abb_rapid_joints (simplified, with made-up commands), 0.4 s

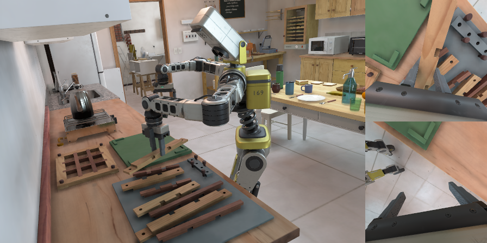R joints 99 44 -93 95 97 -93 -33, 471 -199 150, 0 0 -100, 100 -9 0, 110. L joints 77 86 -76 117 -90 91 -87, 348 386 97, 0 0 -100, -88 47 0, 38. Torso joints 453. Base. Camera 4 1318 544, 23 -92 -32, -97 -21 -10
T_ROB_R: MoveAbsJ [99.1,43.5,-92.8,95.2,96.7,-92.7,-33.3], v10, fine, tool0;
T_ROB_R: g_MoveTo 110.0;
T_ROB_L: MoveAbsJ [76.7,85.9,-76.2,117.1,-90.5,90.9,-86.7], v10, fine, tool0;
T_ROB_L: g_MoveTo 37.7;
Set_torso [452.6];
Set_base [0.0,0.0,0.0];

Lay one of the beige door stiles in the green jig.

T_ROB_R: MoveAbsJ [99.3,43.5,-92.8,95.1,96.9,-92.9,-33.3], v10, fine, tool0;
T_ROB_L: MoveAbsJ [80.6,72.2,-79.0,118.0,-91.2,92.9,-102.1], v300, fine, tool0;
T_ROB_L: g_MoveTo 27.7;
Set_torso [451.1];
Set_base [-0.1,0.0,0.0];
